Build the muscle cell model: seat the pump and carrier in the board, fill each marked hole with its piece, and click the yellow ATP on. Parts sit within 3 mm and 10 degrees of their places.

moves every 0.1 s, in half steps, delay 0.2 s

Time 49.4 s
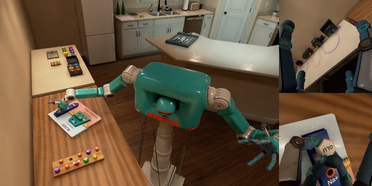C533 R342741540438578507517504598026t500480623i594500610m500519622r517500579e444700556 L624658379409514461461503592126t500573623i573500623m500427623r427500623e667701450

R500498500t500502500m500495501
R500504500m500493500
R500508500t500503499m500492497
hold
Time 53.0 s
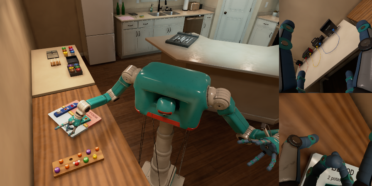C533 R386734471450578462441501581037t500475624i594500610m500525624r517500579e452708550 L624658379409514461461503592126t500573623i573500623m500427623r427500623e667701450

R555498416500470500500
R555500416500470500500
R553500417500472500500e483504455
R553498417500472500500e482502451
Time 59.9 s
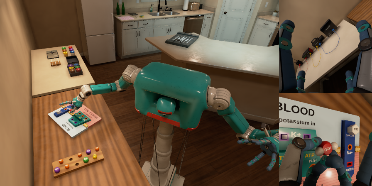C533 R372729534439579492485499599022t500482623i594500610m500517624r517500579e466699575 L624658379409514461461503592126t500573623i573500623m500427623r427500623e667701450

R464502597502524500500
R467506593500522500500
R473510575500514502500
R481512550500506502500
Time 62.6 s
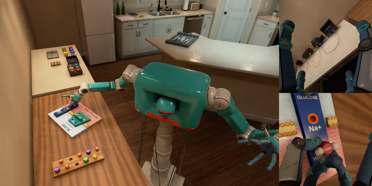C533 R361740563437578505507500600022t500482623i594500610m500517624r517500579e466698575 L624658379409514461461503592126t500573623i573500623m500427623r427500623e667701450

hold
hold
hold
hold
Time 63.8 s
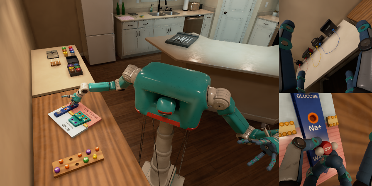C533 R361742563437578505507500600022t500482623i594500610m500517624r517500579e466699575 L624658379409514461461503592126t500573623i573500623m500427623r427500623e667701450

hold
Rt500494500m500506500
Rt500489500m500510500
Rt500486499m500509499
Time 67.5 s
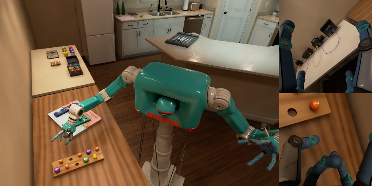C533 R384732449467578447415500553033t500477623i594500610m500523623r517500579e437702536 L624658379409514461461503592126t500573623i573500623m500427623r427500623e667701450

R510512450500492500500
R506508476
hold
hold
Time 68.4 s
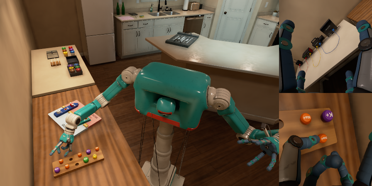C533 R387735434472578444410500544033t500477623i594500610m500523623r517500579e435703527 L624658379409514461461503592126t500573623i573500623m500427623r427500623e667701449

R491528482498502500500
R492530485
R496530493
R500526498
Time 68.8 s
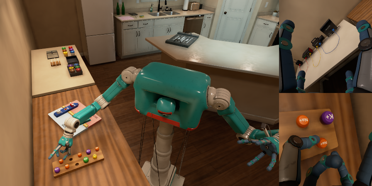C533 R385740430472578444411500545033t500477623i594500610m500523623r517500579e436704523 L624658379409514461461503592126t500573623i573500623m500427623r427500623e667701449

R500518498
R500508500
hold
hold
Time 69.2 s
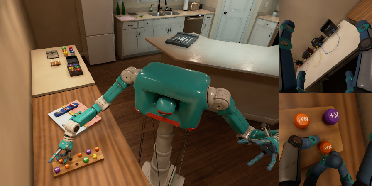C533 R385746429472578444411500545033t500477623i594500610m500523623r517500579e437705520 L624658379409514461461503592126t500573623i573500623m500427623r427500623e667701449

hold
Rt500506500m500493500
hold
hold
hold
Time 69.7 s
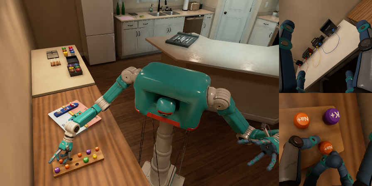C533 R385747429472578444411500545025t500481623i594500610m500520623r517500579e437705520 L624658379409514461461503592126t500573623i573500623m500427623r427500623e667701449

Rt500502500
Rt500503500m500497500
Rt500504499m500496499
Rm500495499
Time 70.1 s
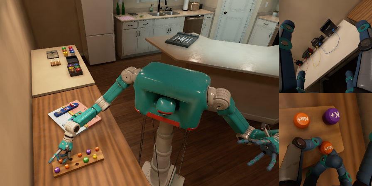C533 R385746429472578444411500545022t500483624i594500610m500518624r517500579e437705521 L624658379409514461461503592126t500573623i573500623m500427623r427500623e667701449

Rt500504498m500494498
Rm500494497
Rt500504497m500493496
hold
R500494500
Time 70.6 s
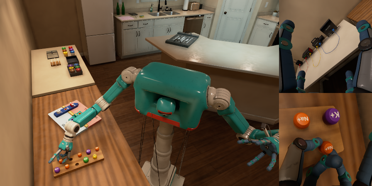C533 R385746429472578444411500545020t500483623i594500610m500517624r517500579e437705521 L624658379409514461461503592126t500573623i573500623m500427623r427500623e667701449

R500476500
R499454504
R496442526500506500500
R490442550500514500500
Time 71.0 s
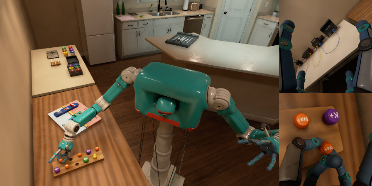C533 R385743429471578444411500545020t500483623i594500610m500517623r517500579e436704521 L624658379409514461461503592126t500573623i573500623m500427623r427500623e667701449

R480462575500520500500e500492558
R475486591500524500500e510496566
R473496599500528500500e519502567
R475498599500528500500
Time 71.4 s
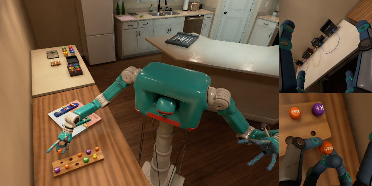C533 R381734442465578448417500555020t500483623i594500610m500517623r517500579e437703533 L624658379409514461461503592126t500573623i573500623m500427623r427500623e667701450

R475498597500528500500
R473498597500528500500
R473498599500526500500
R475498599500526500500
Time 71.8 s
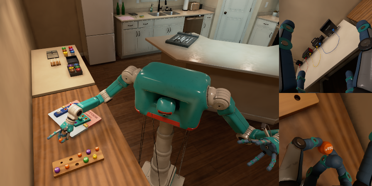C533 R375733464454577456431500572020t500483623i594500610m500517623r517500579e442703546 L624658379409514461461503592126t500573623i573500623m500427623r427500623e667701450

R475498597502528500500
R473498597502528500500e521490542
R473498597500528500500e521490542
R473496597500528500500
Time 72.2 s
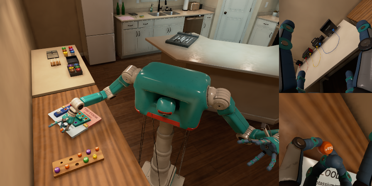C533 R370733483447578465445500583020t500483623i594500610m500517623r517500579e447703554 L624658379409514461461503592126t500573623i573500623m500427623r427500623e667701450

R475496597500528500500
R475498597500526500500
R473498597500526500500
R473498597500528500500
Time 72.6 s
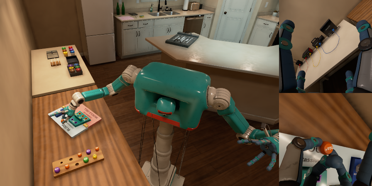C533 R364733508441578478466500594020t500483623i594500610m500517623r517500579e452701564 L624658379409514461461503592126t500573623i573500623m500427623r427500623e667701450

R473498597502528500500e510488522
R473498597502528500500e505486521
R472496596500526502500e504488516
R476498593500526502500
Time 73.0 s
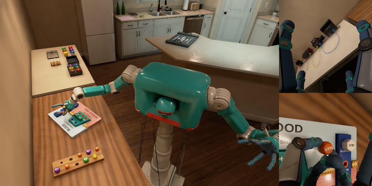C533 R358733530438578491486500599020t500483623i594500610m500517623r517500579e454698569 L624658379409514461461503592126t500573623i573500623m500427623r427500623e667701450

R478496578500522500500
R483498558500516500500
R491498531500510500500
R499498511
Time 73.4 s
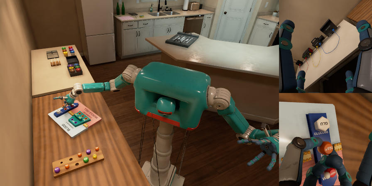C533 R353732549437578502504500600020t500483623i594500610m500517623r517500579e455697570 L624658379409514461461503592126t500573623i573500623m500427623r427500623e667701450

hold
hold
R500508498502500501500
R499518496
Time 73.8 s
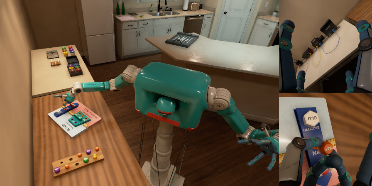C533 R352732552437578504507500600020t500483623i594500610m500517623r517500579e455696570 L624658379409514461461503592126t500573623i573500623m500427623r427500623e667701450

R499520496
R499520496502500500500
R500516498
R500512500
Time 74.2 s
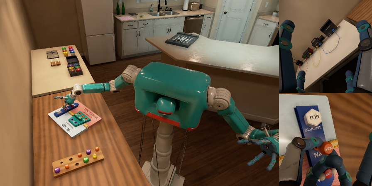C533 R352737551437577506507498600020t500483623i594500610m500517623r517500579e455698569 L624658379409514461461503592126t500573623i573500623m500427623r427500623e667701450

R500510502
R500508502
R500506500
R500506500
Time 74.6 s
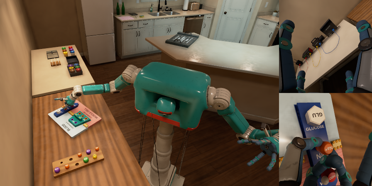C533 R352740551437577506507498600020t500483623i594500610m500517623r517500579e455699568 L624658379409514461461503592126t500573623i573500623m500427623r427500623e667701450

hold
hold
hold
R500504498
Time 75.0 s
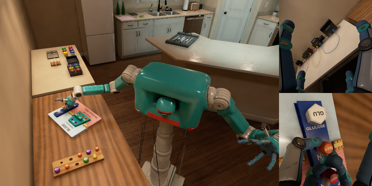C533 R352741551437577506507498600020t500483623i594500610m500517623r517500579e455699567 L624658379409514461461503592126t500573623i573500623m500427623r427500623e667701450

R500508500
R500506500
hold
hold
hold
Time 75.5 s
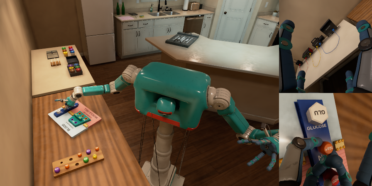C533 R352742551437577506507498600020t500483622i594500610m500517623r517500579e455700567 L624658379409514461461503592126t500573623i573500623m500427623r427500623e667701450

Rt500492500m500508500
Rt500487499m500509499
Rt500484499
Rt500496500m500505500
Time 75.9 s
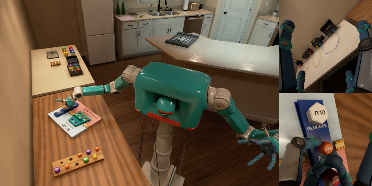C533 R352742551437577506507498600029t500478622i594500610m500520622r517500579e455700567 L624658379409514461461503592126t500573623i573500623m500427623r427500623e667701450

Rt500504501m500500501
Rt500508501m500497501
Rt500506501
hold
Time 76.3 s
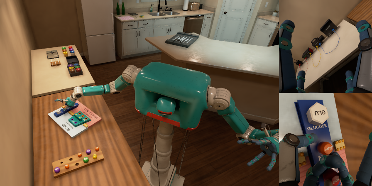C533 R352742551437577506507498600036t500475623i594500610m500524623r517500579e455700567 L624658379409514461461503592126t500573623i573500623m500427623r427500623e667701450

hold
Rt500501500
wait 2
R500474500e497490513
R502454493500498500500e496484517
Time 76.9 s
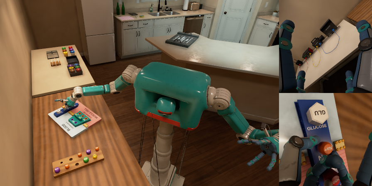C533 R352742551437577506507498600030t500478623i594500610m500522623r517500579e455700567 L624658379409514461461503592126t500573623i573500623m500427623r427500623e667701450

R514456464500488500500e501490512
R526468432500480500500e507498504
R534484413500474500500e508506498
R537496406500470500500e507510494
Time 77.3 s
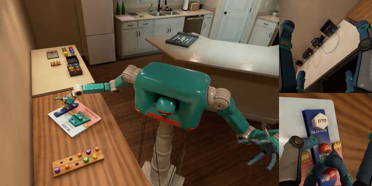C533 R354735546436577502501498600030t500478623i594500610m500522623r517500579e455698569 L624658379409514461461503592126t500573623i573500623m500427623r427500623e667701450

R538500402500470498500e502510491
R538498402498470499500e497508488
R538498402498470500500e497508486
R538500404500470500500
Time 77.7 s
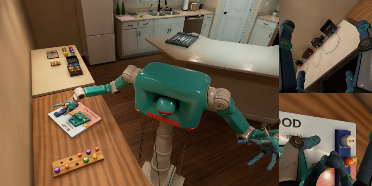C533 R363734521438577486476498597030t500478623i594500610m500522623r517500579e456700568 L624658379409514461461503592126t500573623i573500623m500427623r427500623e667701450

R538498404500470498500
R538498402500470498500
R536498403500470500500
R536498405498470500500
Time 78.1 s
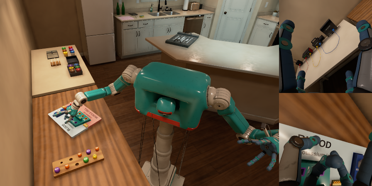C533 R371734499444578473455499589030t500478623i594500610m500522623r517500579e453702563 L624658379409514461461503592126t500573623i573500623m500427623r427500623e667701450

R536498405498470499500e476504469
R536498405500470500500e471502466
R536498405500470500500
R538500404500472498500
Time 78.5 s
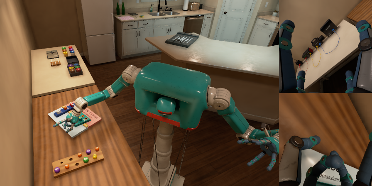C533 R379734477451578460436499576030t500478623i594500610m500522623r517500579e448703555 L624658379409514461461503592126t500573623i573500623m500427623r427500623e667701450

R538498402500470498500
R536498403500470500500
R536498405498470500500
R536498405498470499500
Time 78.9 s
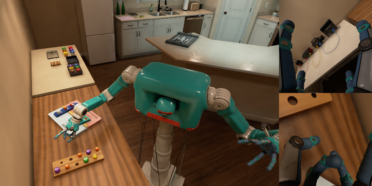C533 R387735455462578450420499560030t500478623i594500610m500522623r517500579e442705544 L624658379409514461461503592126t500573623i573500623m500427623r427500623e667701450

R536498405500470500500
R535498407500472500500
R530498420500476498500
R524498440500482498500
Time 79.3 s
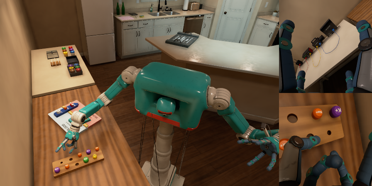C533 R395735434474578443409499541030t500478623i594500610m500522623r517500579e438705529 L624658379409514461461503592126t500573623i573500623m500427623r427500623e667701450

R513498470498490500500
R504496491
hold
hold
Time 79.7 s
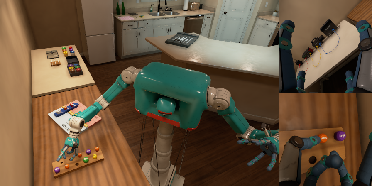C533 R399735425480578440405500532030t500478623i594500610m500522623r517500579e437704523 L624658379409514461461503592126t500573623i573500623m500427623r427500623e667701450

R499506494
R494514485e497498486
R493522479
R493528481500502500500
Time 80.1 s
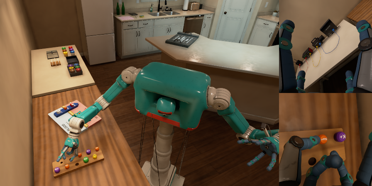C533 R398737424480578440405500532030t500478623i594500610m500522623r517500579e436704521 L624658379409514461461503592126t500573623i573500623m500427623r427500623e667701450

R497530486
R498530492
R497526497
R500518498
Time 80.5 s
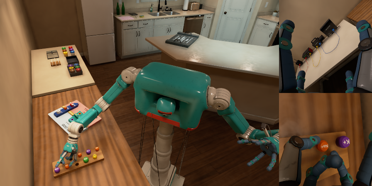C533 R397743420479578441406500533030t500478623i594500610m500522623r517500579e437705518 L624658379409514461461503592126t500573623i573500623m500427623r427500623e667701450

R502508500
hold
hold
hold
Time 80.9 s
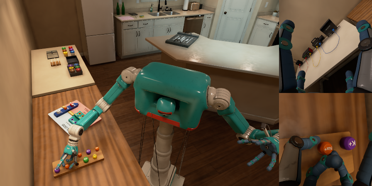C533 R397747420479578441406500533030t500478623i594500610m500522623r517500579e438706517 L624658379409514461461503592126t500573623i573500623m500427623r427500623e667701450

Rt500505500m500495500
hold
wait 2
Rm500498500
Rt500502500m500497500
